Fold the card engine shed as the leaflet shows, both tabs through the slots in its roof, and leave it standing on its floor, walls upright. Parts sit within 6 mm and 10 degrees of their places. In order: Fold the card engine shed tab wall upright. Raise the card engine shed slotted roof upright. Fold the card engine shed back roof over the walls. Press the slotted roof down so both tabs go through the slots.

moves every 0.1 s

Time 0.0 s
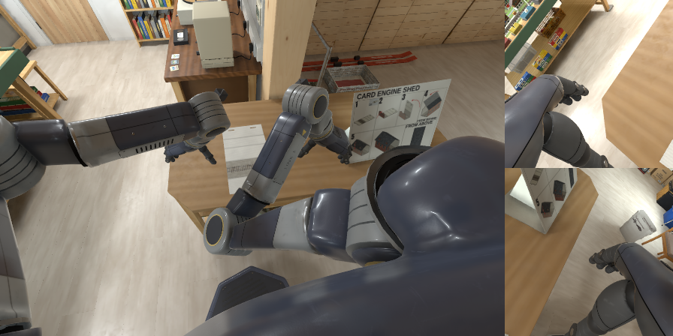C557 R545618338493600506599506510096t515488623i521606624m504606625r487607622l472604602e485608278 L454620337508600504594494468096t515512623i521394624m504394625r487393622l472396602e411551286

R500499499 L500499499
B504502496
B514506487
B526511475
R497501502 L497502502 B536515465
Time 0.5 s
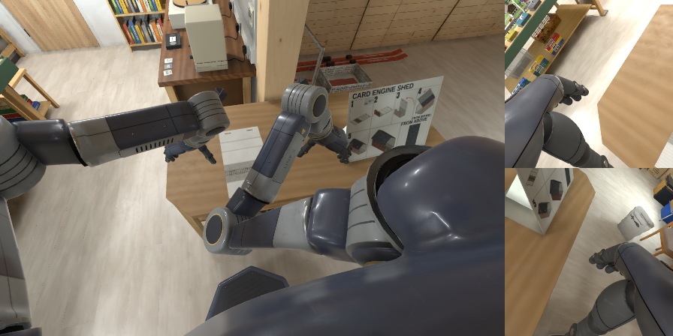C557 R544618339493600506599507510096t515488623i521606624m504606625r487607622l472604602e484608279 L453620338508600504595494468096t515512623i521394624m504394625r487393622l472396602e410551285

B542518459
B543518459
B539516463
B530513471
B518508482
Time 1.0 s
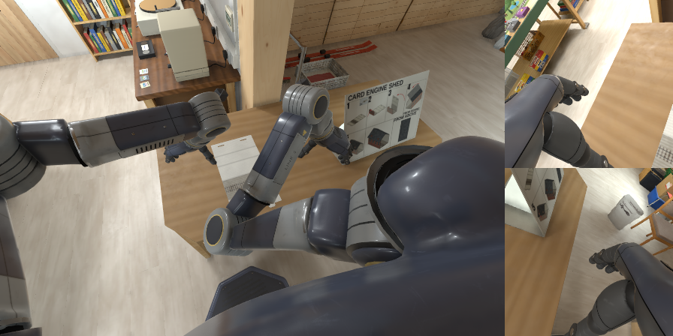C557 R546618337493600505599506510096t515488623i521606624m504606625r487607622l472604602e487608276 L454621336508600504594493468096t515512623i521394624m504394625r487393622l472396602e413551283

hold
hold
hold
hold
hold
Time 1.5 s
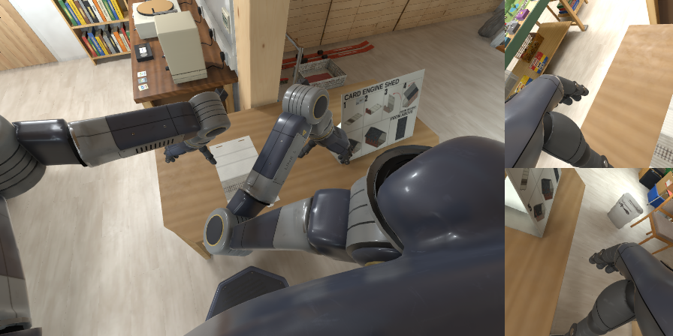C557 R545618338493600506599506510096t515488623i521606624m504606625r487607622l472604602e484608279 L453620337508600504594494468096t515512623i521394624m504394625r487393622l472396602e410551286

hold
hold
hold
hold
hold
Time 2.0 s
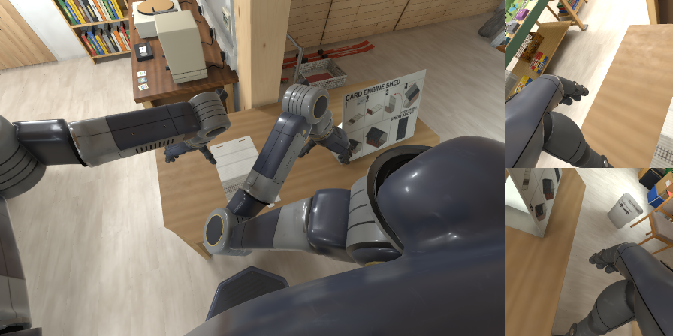C557 R545618338493600506599506510096t515488623i521606624m504606625r487607622l472604602e485608278 L454620337508600504594494468096t515512623i521394624m504394625r487393622l472396602e411551286

R500501499 L500501499
R499506500e500505501 L499506500e500506500
R500512500e499513501 L500513499e500514500
R500519499e500519500 L500519499e500520500
R500524498e502523497 L500524499e500524500
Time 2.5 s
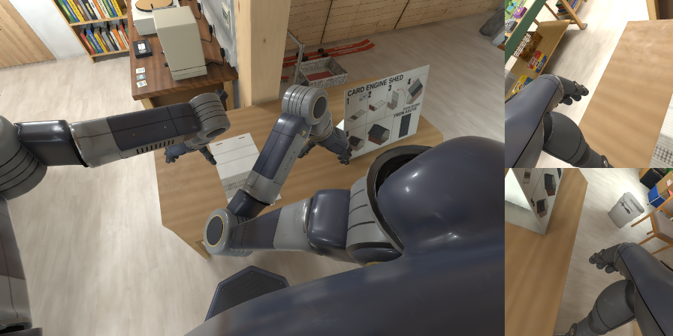C557 R545619338493600506599506510096t515488623i521606624m504606625r487607622l472604602e485607278 L454621337508600504594494468096t515512623i521394624m504394625r487393622l472396602e411550286

R500524498e502523498 L500524498e500523500
R500521499e500521500 L500522498e500522500
R501519499e499520501 L500519499e500521500
R501520499e500520501 L500519499e500521500
R500520499e500520500 L500520499e500521500
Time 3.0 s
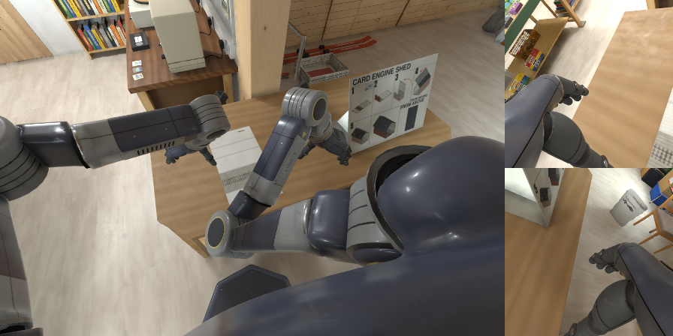C557 R545620338493600506599506510096t515488623i521606624m504606625r487607622l472604602e486608277 L454622337508600504594494468096t515512623i521394624m504394625r487393622l472396602e411551286

R500519499e499519501 L501519499e500520500
R500519499e499520501 L501519499e500520500
R500517499e499519503 L500517499e500519500
R500511499e497515505 L500512499e499515500
R500504499
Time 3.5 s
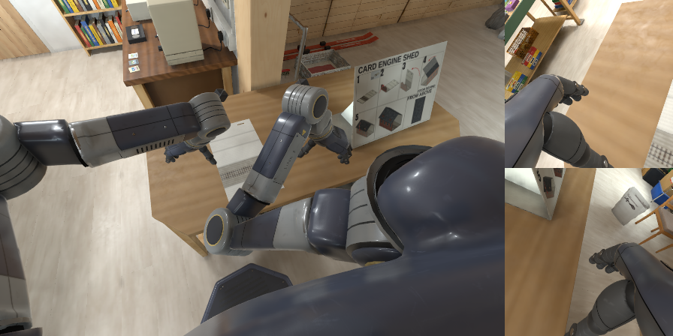C557 R545618338493600506599506510096t515488623i521606624m504606625r487607622l472604602e485608278 L454620337508600504594494468096t515512623i521394624m504394625r487393622l472396602e411550286

hold
hold
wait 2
R500500499
Ri499500500m500491500r500498500
Ri497500500m500470494r500475500l501490505
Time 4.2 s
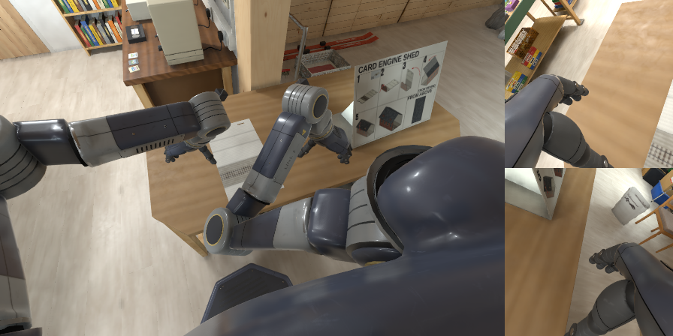C557 R545618338493600506599506510096t515488623i521606624m504606625r487607622l472604602e485608278 L454620337508600504594494468096t515512623i521394624m504394625r487393622l472396602e411551286

Ri495500500m501447474r501445484l504460505
Ri495500500m502450454r502441458l507438483
Rm502471458r502463446l506449456
Rr501488463l503477457
Rm500499492l500498474
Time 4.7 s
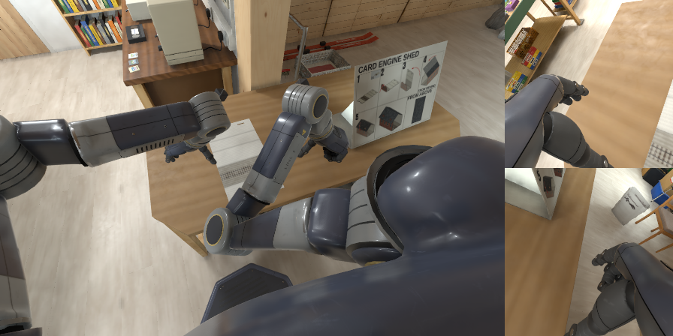C557 R545618338493600506599506510072t515488623i515605624m506544577r489540570l479538569e485608278 L454620337508600504594494468096t515512623i521394624m504394625r487393622l472396602e411551286

Rr500501497l500500494
Rm500500499r501500498l501500498
R501499499l501500498
R503499501501500499500l501500498
R505498503502499498500l500500499e508507502
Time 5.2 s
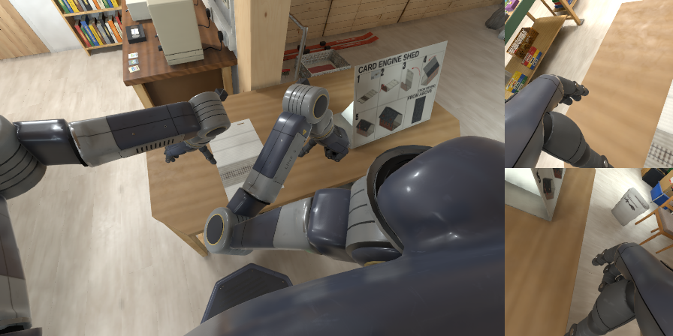C557 R546618338494600506599506510072t515488623i515605624m506544575r490540566l479538560e485608278 L454620337508600504594494468096t515512623i521394624m504394625r487393622l472396602e411551286

R507497505503499497500l500501499e513512503
R510496506504499496500e516514503
R511495507504498495500e520516503
R513496508504497494500e525518502
R513497508503496493500e529519500
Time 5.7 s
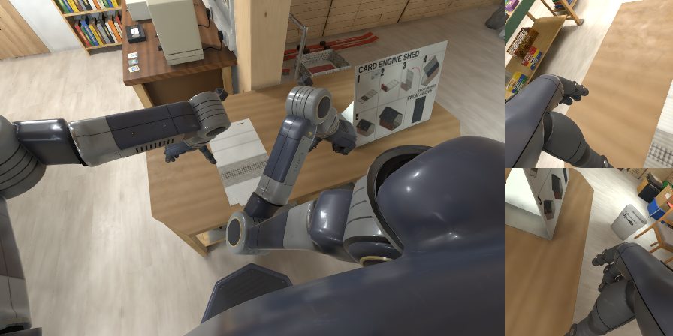C557 R552616343503599513599495514072t515488623i515605624m506544575r491540566l479539559e495616280 L454620337508600504594494468096t515512623i521394624m504394625r487393622l472396602e411551286

R513499508503496492500e533520498
R513501506502495492500e536520495
R513505503500493492500e539519492
R512509500498492492500e542517487
R510515497496492493500e543515483
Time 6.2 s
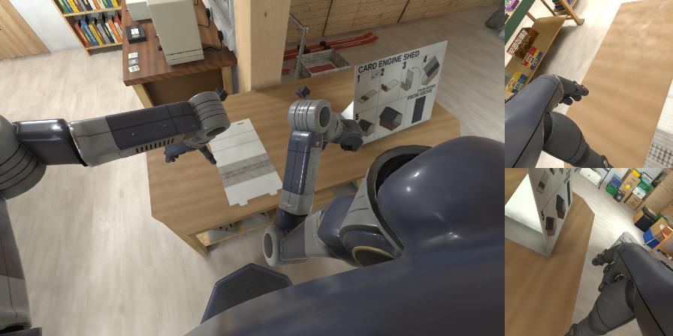C557 R560619346517598513594480526072t515488623i515605624m506544575r491540566l479539559e515627276 L454620337508600504594494468096t515512623i521394624m504394625r487393622l472396602e411551286

R508521493493491494500e543512479
R505525493491487493500e542508474
R498526499490478493500e539504470
R485526508490466493500
R470524516492458494500
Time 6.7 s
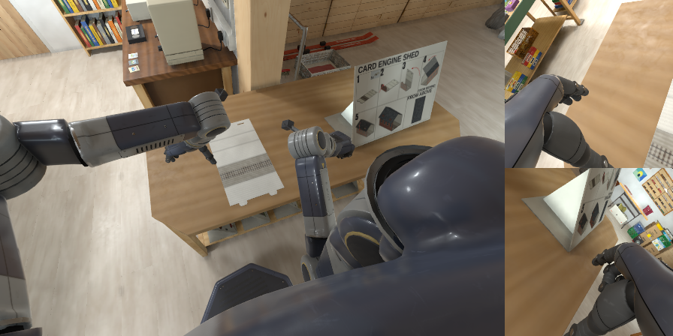C557 R557633347526596506570477567072t515488623i515605624m506544575r491540566l479539559e537631261 L454620337508600504594494468096t515512623i521394624m504394625r487393622l472396602e411551286

R456521517496455495500e518497473
R447520512498456497500e513496472
R443519504500459500500e509494473
R440516497502462503500e507493473
R441512491503466505500e503493474
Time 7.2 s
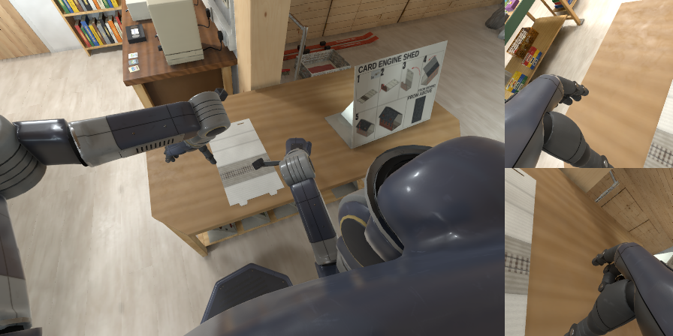C557 R527644350517596521503478597072t515488623i515605624m506544575r491540566l479539559e545628246 L454620337508600504594494468096t515512623i521394624m504394625r487393622l472396602e411551286

R443507488505471506500e500492476
R447501486506475507500e499492478
R452497485506480508500e497493481
R459494486507484508500e496494484
R467493489506488508500e496495487
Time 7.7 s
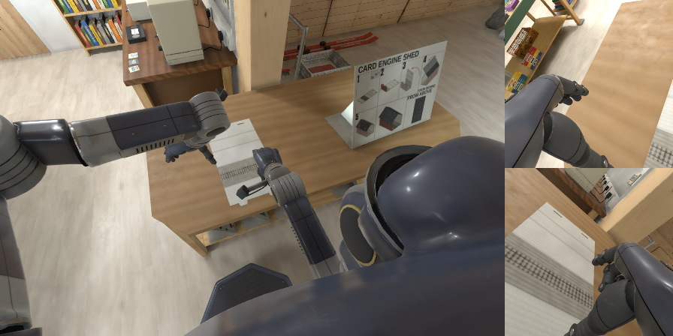C557 R500645343494594534469466589072t515488623i515605624m506544575r491540566l479539559e544624234 L454620337508600504594494468096t515512623i521394624m504394625r487393622l472396602e411551286

R474492491505491507500e497496490
R481493493504494505500e497497493
R488495495503496503500e498498496
R495498497
hold
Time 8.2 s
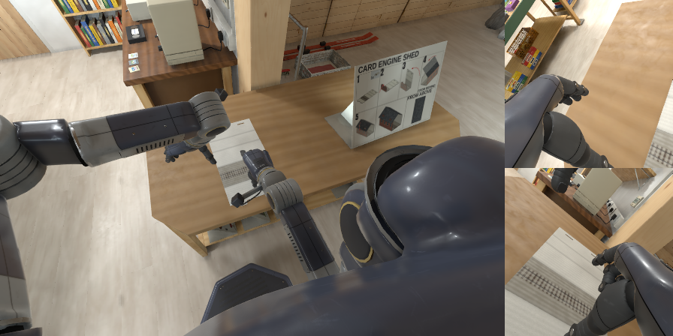C557 R492642341485591537464460584072t515488623i515605624m506544575r491540566l479539559e542622231 L454620337508600504594494468096t515512623i521394624m504394625r487393622l472396602e411551286

R500500499500500501500
R500499499
hold
Lt502499500i500499499
Lt527482502i501494497m500494499r500498500
Lt554452492i503477488m500480496r499489496l498497498
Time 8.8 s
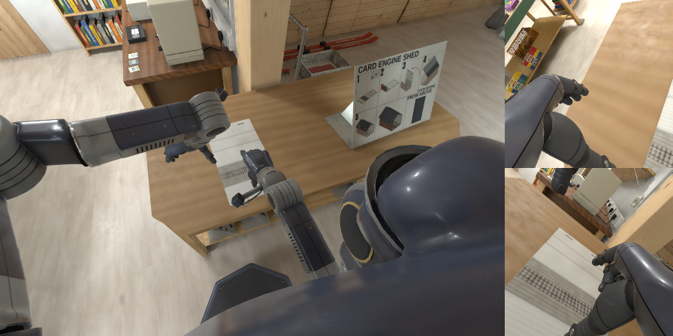C557 R492642341484591537465459584072t515488623i515605624m506544575r491540566l479539559e543622231 L454620337508600504594494468096t517511623i521394624m504394625r487393622l472396602e411551286

Lt556424473i504470481m500466488r497476488l495493495
Lt524412456i504474480m500467484r496472483l491486489
Lt488429459m500479486l490484486
Lm501490491r498490492l493489489
Lt483484491i501495495m501492492r499492492
